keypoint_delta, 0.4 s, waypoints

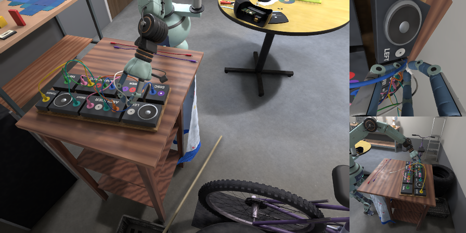R -187 519 503, -41 74 -54, -35 -67 -65, 8, tips 0 -12 145, 10 4 145, -12 5 146. Base. Camera 1478, -4 77 63, 100 5 0

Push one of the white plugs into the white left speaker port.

R501503498498495493503506504t500504498i491497495m509496495 B500500500
